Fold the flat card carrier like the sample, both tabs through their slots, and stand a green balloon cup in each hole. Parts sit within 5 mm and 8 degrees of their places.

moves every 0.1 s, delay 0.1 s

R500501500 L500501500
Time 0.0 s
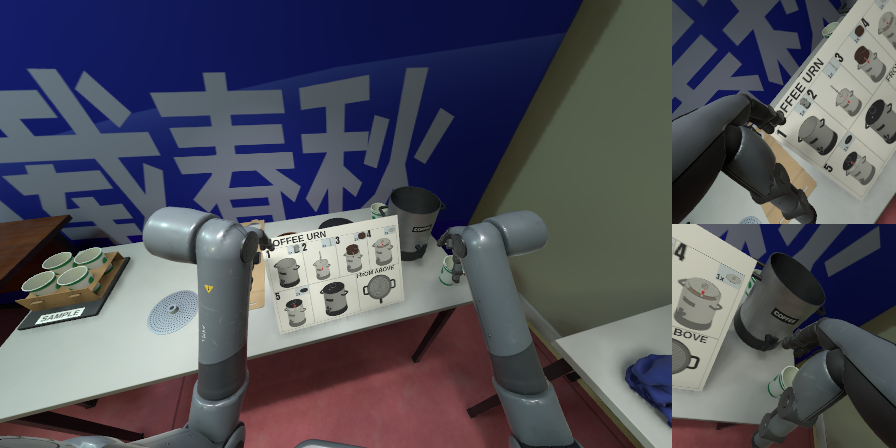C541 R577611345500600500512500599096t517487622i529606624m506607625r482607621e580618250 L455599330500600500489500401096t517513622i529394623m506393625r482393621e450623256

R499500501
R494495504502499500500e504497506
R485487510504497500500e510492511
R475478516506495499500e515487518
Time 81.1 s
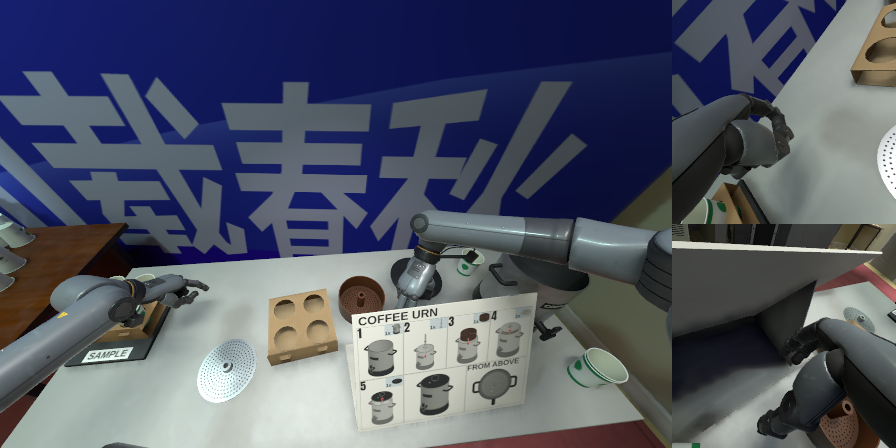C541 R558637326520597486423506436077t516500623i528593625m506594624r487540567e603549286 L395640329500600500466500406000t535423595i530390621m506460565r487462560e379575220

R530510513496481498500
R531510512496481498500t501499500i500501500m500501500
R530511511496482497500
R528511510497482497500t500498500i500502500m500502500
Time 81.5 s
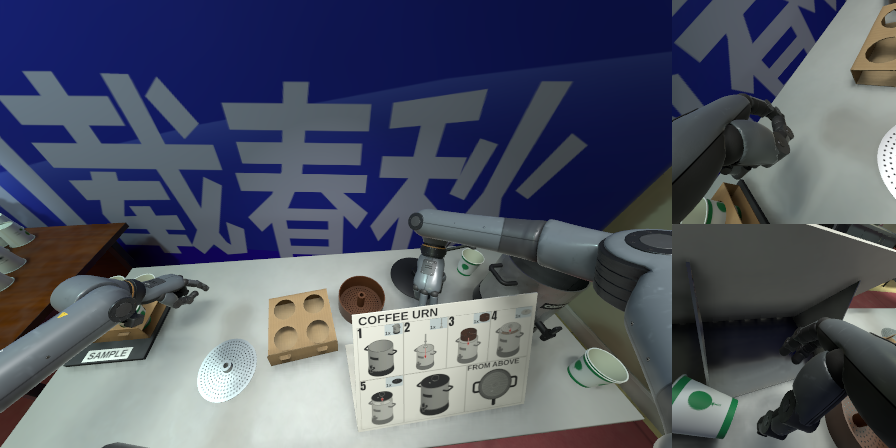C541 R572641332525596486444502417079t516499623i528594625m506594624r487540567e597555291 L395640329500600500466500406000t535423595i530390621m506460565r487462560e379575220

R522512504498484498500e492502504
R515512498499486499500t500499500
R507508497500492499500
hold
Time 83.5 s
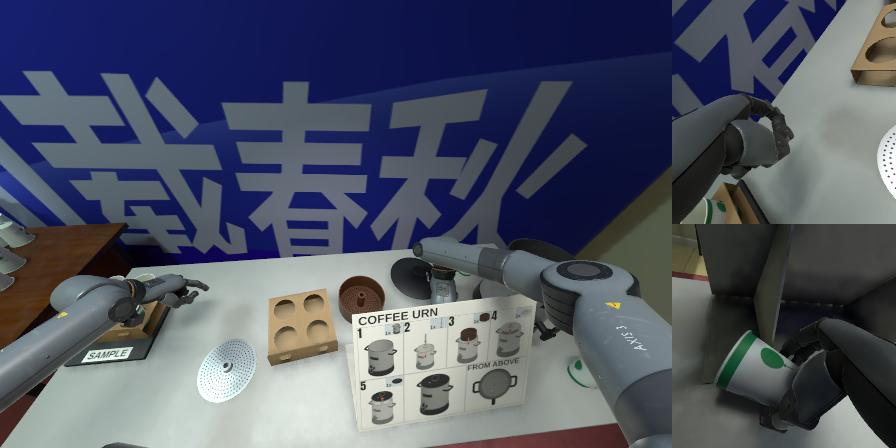C541 R589664330529595486455501411059t517509624i527584625m506583625r487540566e591570291 L395640329500600500466500406000t535423595i530390621m506460565r487462560e379575220

Rt500498500m500500499
Rt500502500i500498500m500499500r500500499
Ri500497500m500498500r500500497
Rt500504500
R497495502t500505500i500497500m500497500r500500497
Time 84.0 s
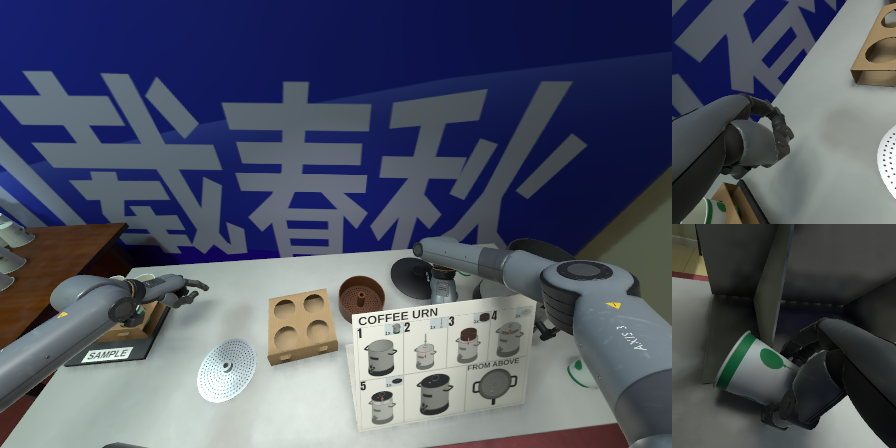C541 R589664330529595486455501411055t517510624i527582625m506580625r487540565e591570291 L395640329500600500466500406000t535423595i530390621m506460565r487462560e379575220

R495488504i500497500r500500497e502488503
R492479506i500496500e503482504
R490472506r500501498e506479502
R490471507t501505499m500498499r500501498e505481502
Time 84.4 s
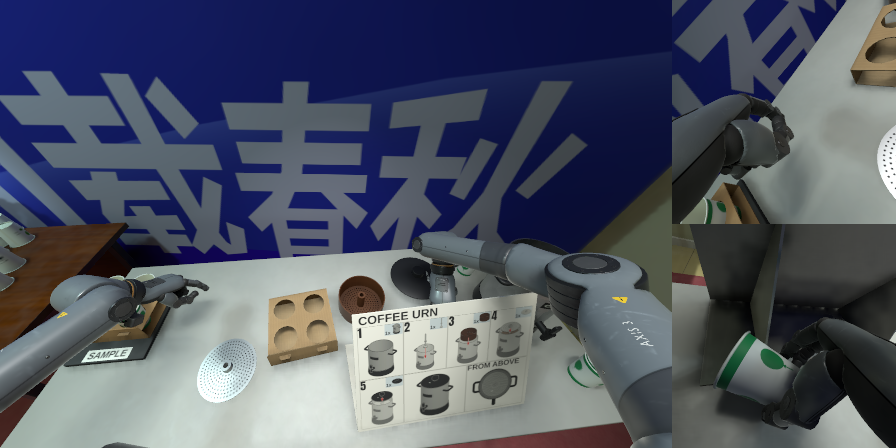C541 R587658332530594486455501411053t516511624i527580625m506579625r487540562e591566292 L395640329500600500466500406000t535423595i530390621m506460565r487462560e379575220

R492475507e503484501
R495486504
R498496501
hold
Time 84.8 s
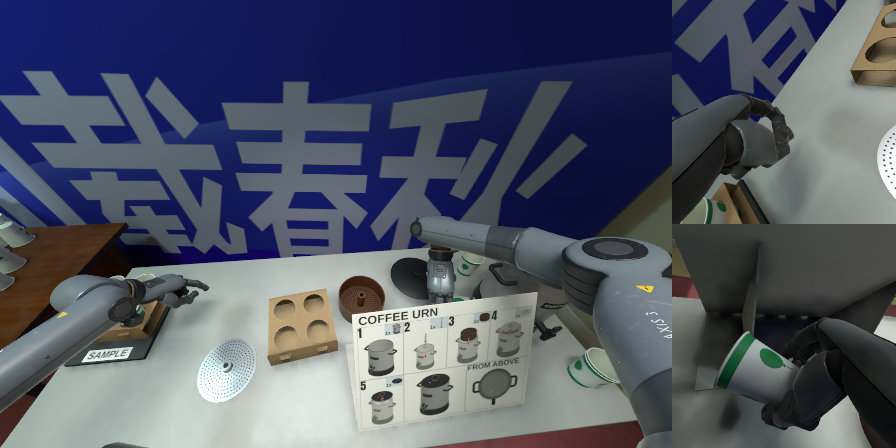C541 R583648335529595486455501411052t517512623i527580625m506579624r487541560e593560293 L395640329500600500466500406000t535423595i530390621m506460565r487462560e379574220

Rt500505500i500496499m500497500
hold
Lt500506508m500501504
Lt497528523i500502501m500499523r500500501
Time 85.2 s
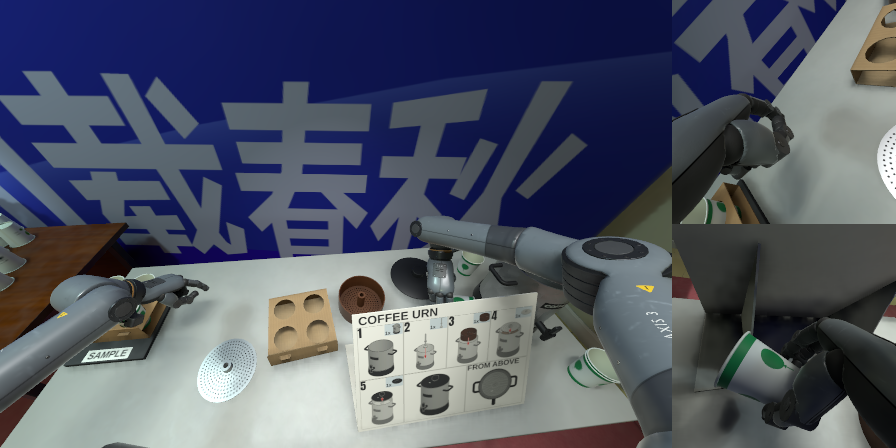C541 R583648335529595486455501411050t517512623i526579624m506578624r487541560e593560293 L395640329500600500466500406000t535423595i530390621m506460565r487462560e379575220

Lt491555530i500504502m500473551r500499504
Lt486575521i499506503m500440554r500499505
Lt486557508i500504502
Lt489540497i500501501m500461510r500498504
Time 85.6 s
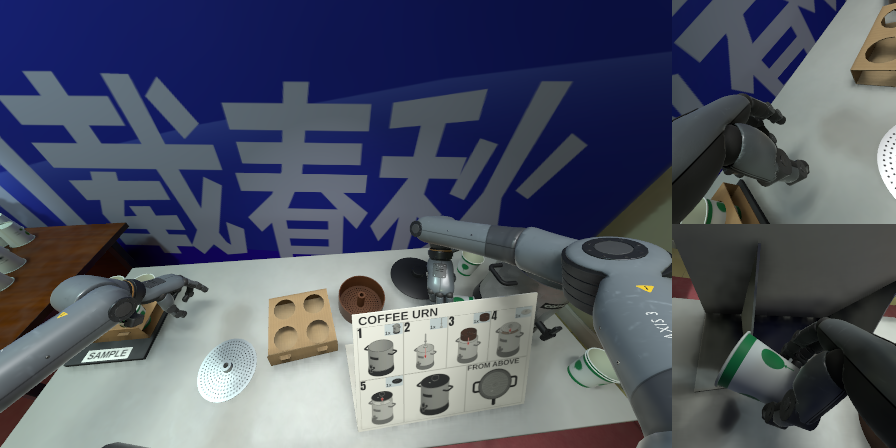C541 R583648334529595486455500411050t517512623i526579624m506577624r487541560e593560293 L395640329500600500466500406058t526484627i529394623m506424622r487462564e379575220

Lt494520496i500499500m500480500
Rt500506500i500497500m500497500 Lm500489499
hold
R500500501500501500500t500505500m500498500
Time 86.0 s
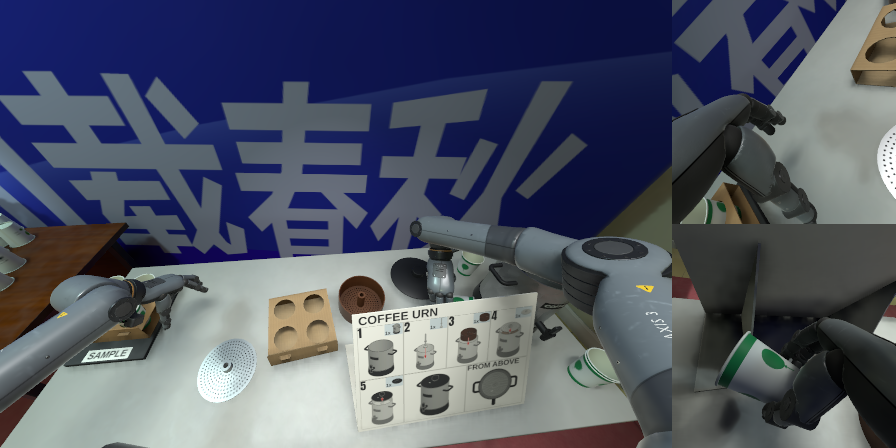C541 R583648334529595486455500411049t517513623i526578624m506577625r487541560e593560293 L395640329500600500466500406096t518512622i529394623m506394625r487460567e379575220

R494490507501504500500t500503500i500498500
R486479516503508499500t500502500m500499500r500500501
R478472524507512497500r500500502
R473470529509514496500t500501500i500499500r500499503
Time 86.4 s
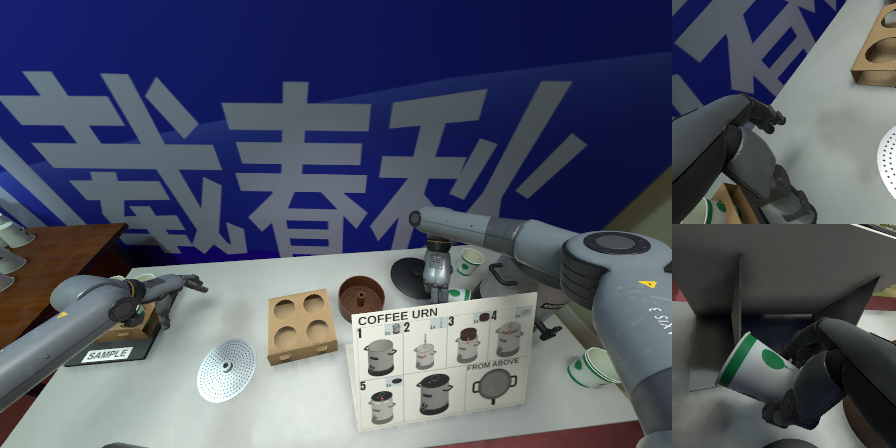C541 R579641339529595486448504415049t516513624i526578625m506577625r487541560e591558294 L395640329500600500466500406096t517513622i529394623m506393625r487460567e379575220

R470470533510514495500r500499503e484481509
R470471533510514494500e480483511
R470472533509515494500r500500502e478485510
R470473531509515494500e473488510
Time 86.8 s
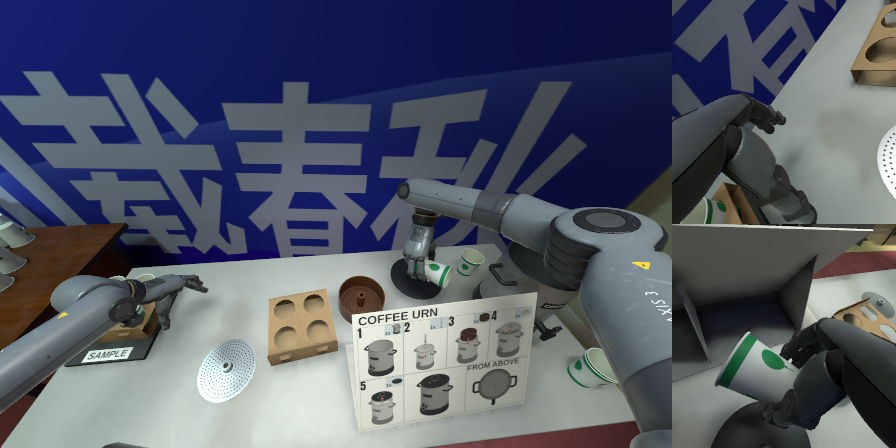C541 R566627354535593493432521430049t516512624i526578625m506577625r487540563e585551298 L395640329500600500466500406096t517513622i529394623m506393625r487460567e379574220

R470474529508514493500e470489510 Le499497500
R470477525507515492500r500500501e468492510
R469481519505516492500e466492507
R468487512503516493500
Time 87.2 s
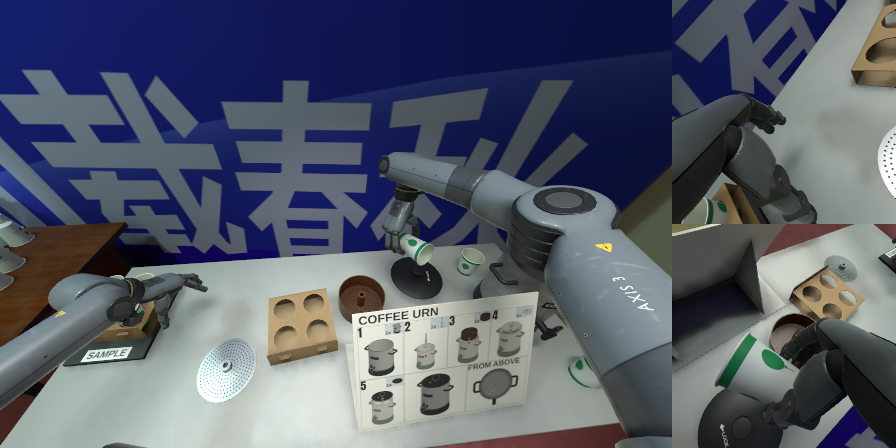C541 R553615366544589493421535451050t516512624i526578625m506577625r487540565e571546302 L395639329500600500466500406096t517513622i529394623m506393625r487460567e379573220

R468490505502516494500
R469496497500517495500r500500499
R469499490499518496500t501502500
R470504483498518497500
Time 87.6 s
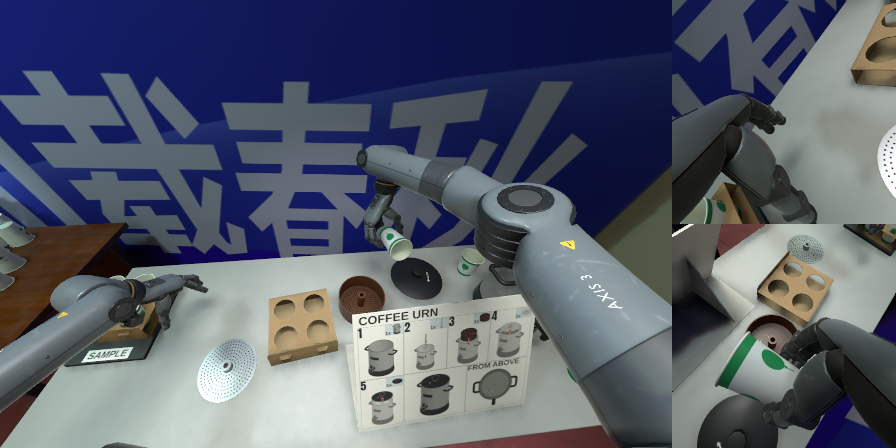C541 R539612366549585481414543472050t516512624i526578625m506577625r487540565e561546304 L395640329500600500466500406096t517513622i529394623m506393625r487460567e379574220

R471509476497518499500e514490499
R472513471496518501500t500503500e518488497
R473516465495517502500
R474519460494517504500i500498500
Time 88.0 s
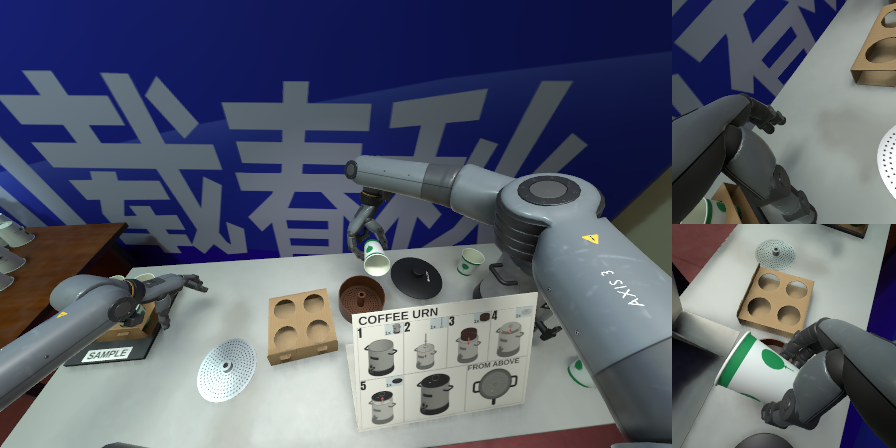C541 R526616355543583464410544494050t517512624i526578625m506577625r487540564e565543303 L395640329500600500466500406096t517513622i529394623m506393625r487460567e379574220

R475521458494518505500r500500499
R476521459495518505500e522496495
R476521460495517505500e519496494
R475520462494517505500t500502500i500499500e515499495 L500500500t499499500i500501500m500501500
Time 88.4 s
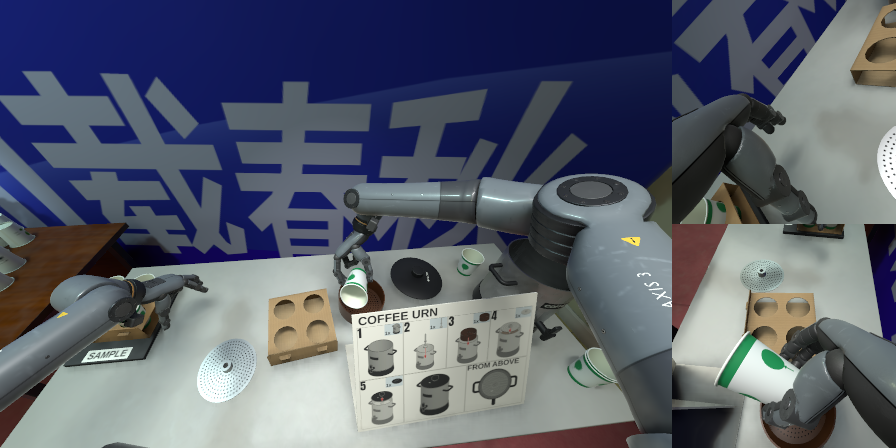C541 R514624336527581448409539514050t517512624i526578625m506577625r487540563e575542301 L395640329500600500466500406096t517513622i529394623m506393625r487460567e379574220

R475519467494517505500r500500501 L505493503502504497500t499500500
R476517472494517505500 L512484507504509494500t500499500
R475515479494517505500 L517477510505512493500t500500501
R474513486493517504500t500503500i500498500 L519474511506514491500t500498501i500501501m500502500
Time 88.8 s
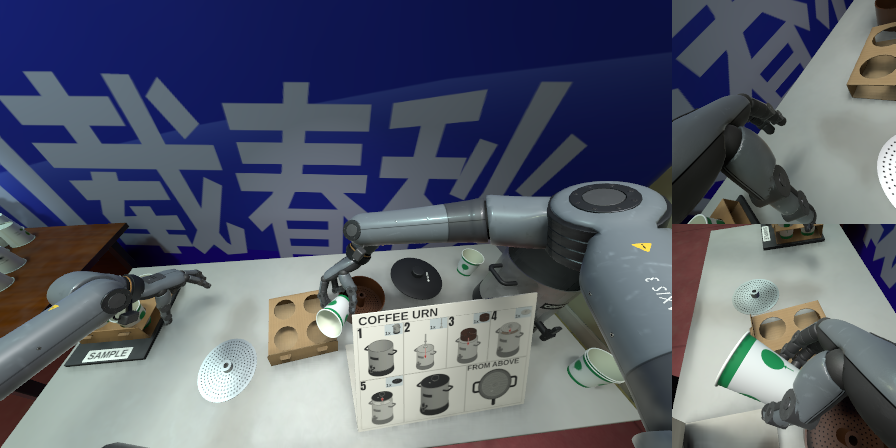C541 R502632322506576436413535534050t517512624i526578625m506577625r487540564e580543299 L399635331506600504458506409096t517512622i529395623m506394625r487460567e378573220

R473511493492517504500t500504500r500500499e494507502 L519473512507514490500t500500501i500500501m500501500
R472509499492516505500e491509504 L519473512507514490500t500498501i500502501m500502500
R472506507492515505500t500503500 L519472512506515490500t500499500i500501500m500499500
R472504515491515505500t500502500 L520472512506515490500m500501500
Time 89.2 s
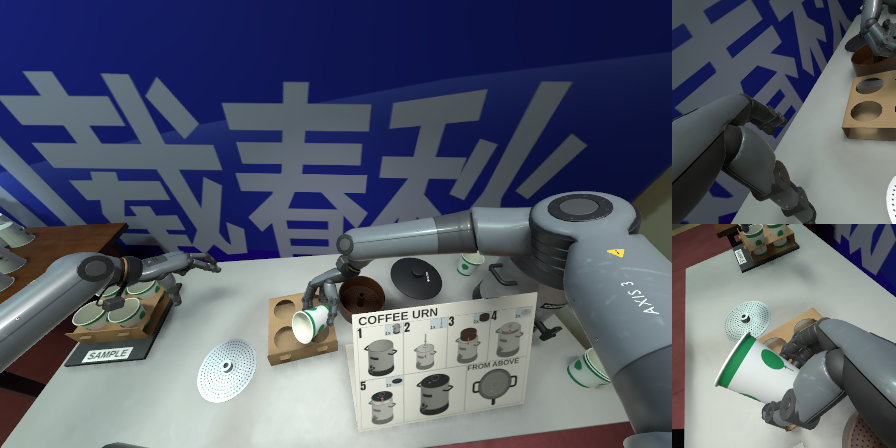C541 R489635320484568428421535551049t517512624i526578625m506577625r487540563e578547300 L408623336521597511441522422096t517511623i529396624m506395625r487460567e378576225

R471501524490515506500i500499500r500500501e489526501 L519473513506514490500t500501500m500499500
R470499530490515507500e485531501 L519474513506514491500m500501500
R469497535490514507500t500501500e480531499 L521476512506514491500
R469495538491513508500r500500501e472531499 L522480511506514490500t500498501i500497499m500502500
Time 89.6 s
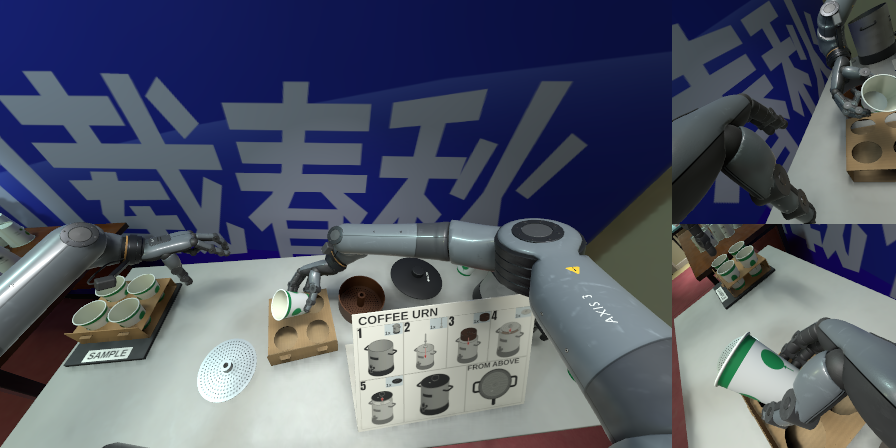C541 R475634331462554425431537562050t517512624i526579625m506577625r487540564e572559301 L417609342537592514430538440096t517511622i528400625m506395625r487460567e379581234

R468495539492514509500 L524489510506514489500
R468496538493514510500t500504500i500498500 L527500509506514489500t500497501i500499499m500502500
R470496528495513509500t500505500r500500499 L528509507505513490500i500500499m500503500
R474498517497512507500r500500498e482512495 L526514505503511492500t500495501i500501500m500504500r500500497
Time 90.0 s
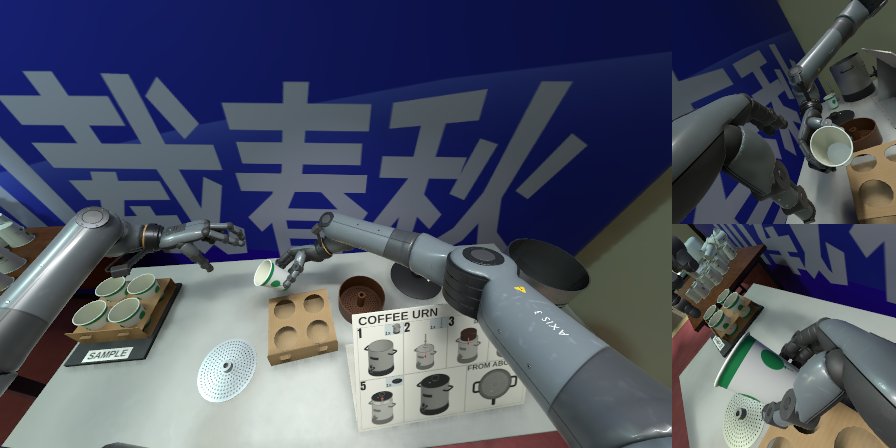C541 R461631348441537429439537570050t516512624i526578625m506577625r487540565e556572300 L429606346554583512426554460093t517509623i528401626m506397625r487460567e383588245

R484498508499508504500t501504500e494507498 L517510502502506495500t500499500i500496499m500501500r500500499
R495500502t501503500e500502500 L506504500i500497499r500500501
Rt500502500 Li500496499r500500502
Rr500500501 Li500498499
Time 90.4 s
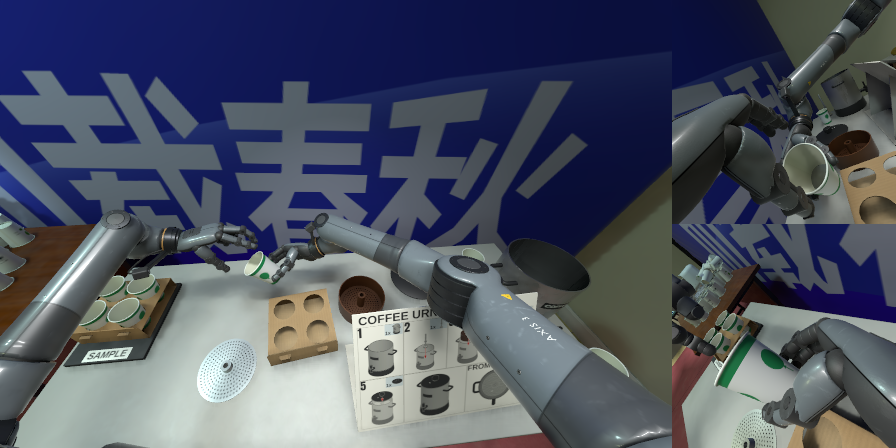C541 R455630351433533434444535575049t517512624i526578625m506577625r487540563e551575298 L435609347560579510427560467090t517507624i528401626m506399625r487460566e387593250

Rt500501500i500499500 L500501500t500501500
hold
Rr500500501 L503506502499501501500
Rt500503500i500498500 L510515504498502502500
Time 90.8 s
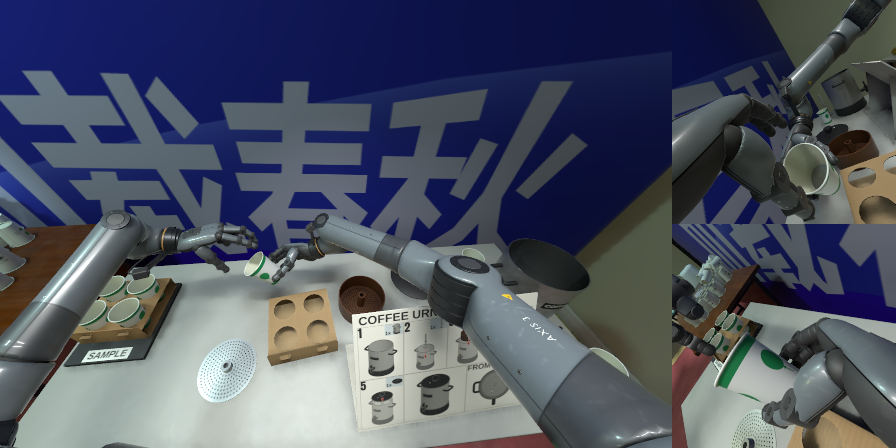C541 R455630351433533434444535575050t517512624i526579625m506577625r487540564e551575298 L436609347560579509427559467092t517508623i529399625m506399625r487460567e387593250

Rt500504499 L515522506497502502500
Rr500500499 L516523504
L513517502
Rt500502500 L506508500
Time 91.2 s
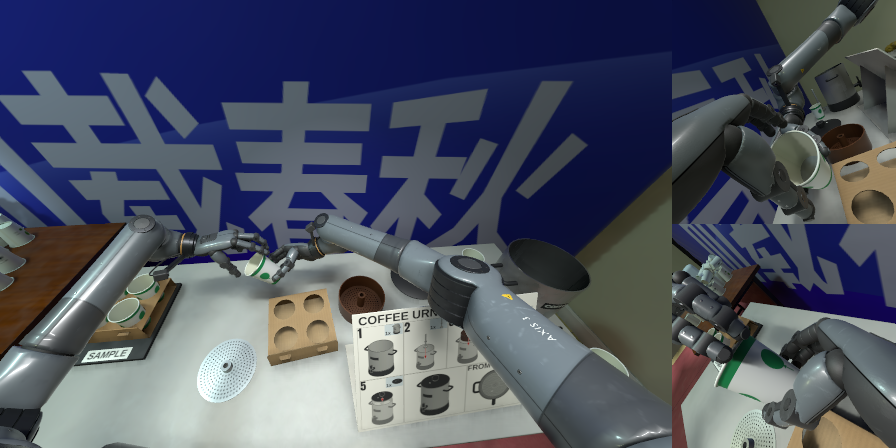C541 R455630351433533434444535575049t516512623i526578625m506577625r487540564e551575298 L442618349559581505425557467092t517508623i529399625m506399625r487460567e389595253

hold
hold
Rt500502500r500500501 Lt500495500i500505500m500505500
Ri500499499 Lt500489500i499510500m500511500
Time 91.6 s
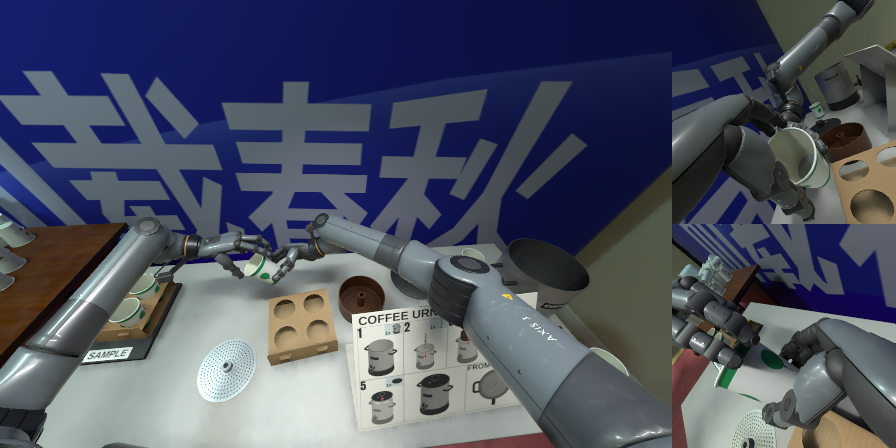C541 R455630351433533434444535575050t516512623i526578625m506577625r487540563e551575298 L442619349559581506425557467092t517508623i529399625m506399625r487460567e390596254

Lt500490500m500507500
Rt501501500r500500501 Lt500496500i500501500m500502500r500500499
Ri500499500 Li500500499m500501500r500500499
Rt501503500 Lt500499500i500501500m500501500r500500499
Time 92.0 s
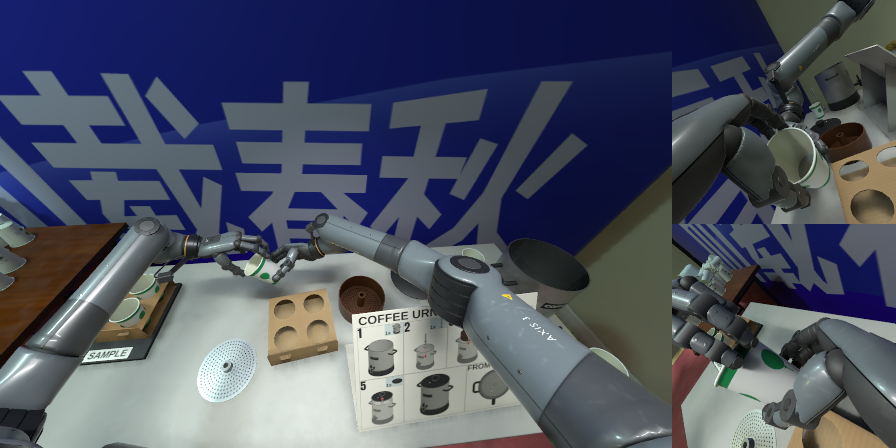C541 R455630351433533434444535575050t517512623i526578624m506577625r487540565e551575298 L442619349559581506425557467075t517498624i528407625m506407625r487460567e390596254

Rt500504500i500498500 Lt500494500i500503500m500503500r500500499
Rr500500499 Lt500500499i500503500m500502500r500500501
Rr500500498 Lt499500500i500502500m500501500r500500501
Lt500497500i500504500m500503500r500500499
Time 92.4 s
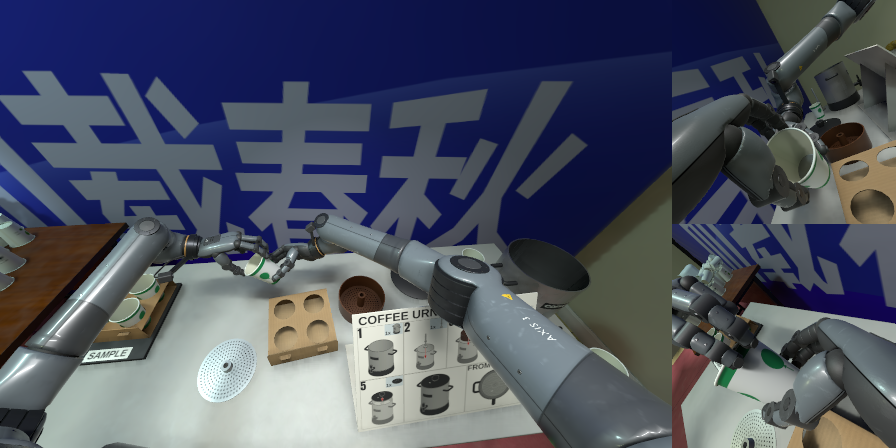C541 R455630351433533434444535575050t517512624i526579624m506577625r487540564e551575298 L442619349559581506425557467070t517496623i528410625m506409625r487460566e390596254

Rt500503500 Lt500494500i500504500m500504500r500500497
Rt500502500
Rr500500501 Lr500500497
Li500503500m500501500r500500497
